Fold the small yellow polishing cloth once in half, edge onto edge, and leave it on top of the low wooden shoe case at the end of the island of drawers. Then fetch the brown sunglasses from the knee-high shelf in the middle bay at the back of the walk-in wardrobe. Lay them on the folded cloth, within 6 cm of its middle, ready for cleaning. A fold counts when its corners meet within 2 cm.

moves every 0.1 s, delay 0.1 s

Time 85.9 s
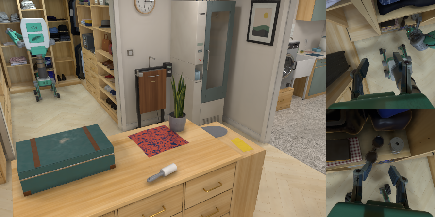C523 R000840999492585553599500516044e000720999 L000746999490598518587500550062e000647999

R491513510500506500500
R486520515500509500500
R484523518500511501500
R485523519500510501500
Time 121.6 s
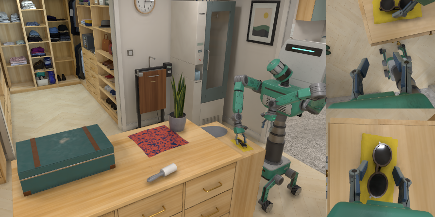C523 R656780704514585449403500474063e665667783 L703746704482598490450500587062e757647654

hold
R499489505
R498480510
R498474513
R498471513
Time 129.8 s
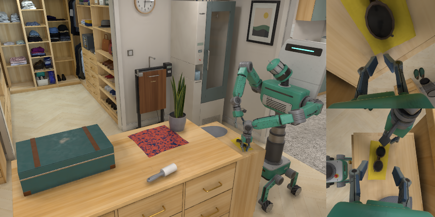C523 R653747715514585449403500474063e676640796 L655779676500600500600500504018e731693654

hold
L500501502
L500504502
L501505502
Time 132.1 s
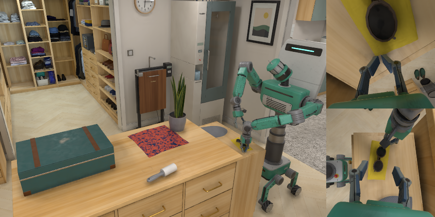C523 R653747715514585449403500474063e676640796 L654781676500600500600500504008e730694655

L502489499500500500518
L502492499
L501495500
hold
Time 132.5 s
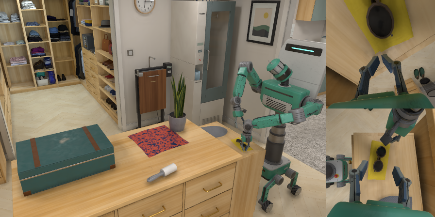C523 R653747715514585449403500474063e676640796 L655778676500600500600500504015e731692654

hold
hold
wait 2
L502489500500500500525
L504479499500499500530
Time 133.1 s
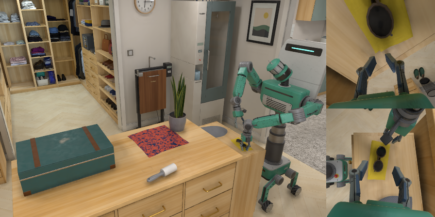C523 R653747715514585449403500474063e676640796 L655776675500600500600500504026e731691654

L508469499500497500500e508487494
L512464500500495500540e511484492
L516463501500491500540e513480492
L518465503500487500540e514478493
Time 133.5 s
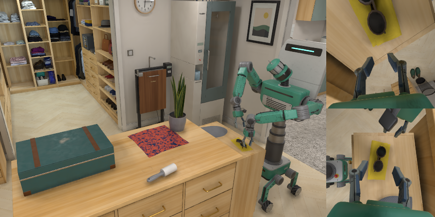C523 R653747715514585449403500474063e676640796 L659762675500600500599500512062e737682650

L518469505500486499533e513481495
L516473505500487499536e511485496
L512480503500491500500
L509486502500494500500
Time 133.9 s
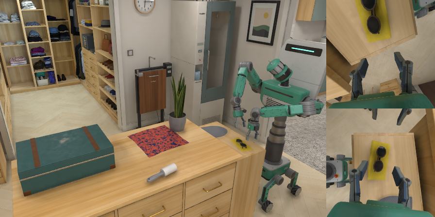C523 R653747715514585449403500474063e676640796 L666750676499600500595501530066e743674647

L505493502
L502497502500499499500
hold
L500499501
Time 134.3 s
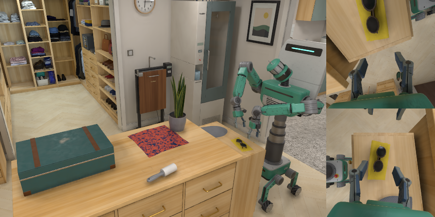C523 R653747715514585449403500474063e676640796 L667749677500600500594500533088e744673647

hold
hold
hold
hold
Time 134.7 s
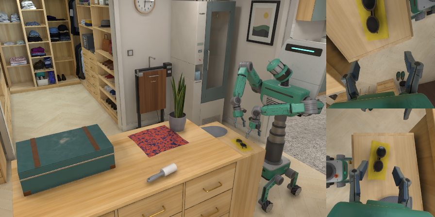C523 R653747715514585449403500474063e676640796 L667749676500600500594500533102e744673647

hold
hold
hold
hold
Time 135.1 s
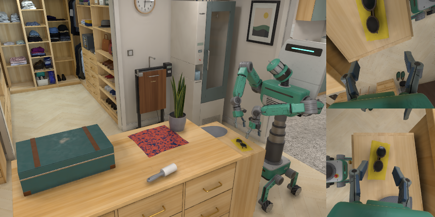C523 R653747715514585449403500474063e676640796 L667749676500600500594500533102e744673647

hold
hold
hold
hold
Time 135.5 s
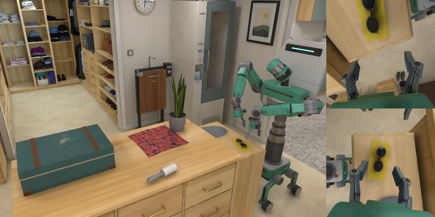C523 R653747715514585449403500474063e676640796 L667749676500600500594500533102e744673647

done
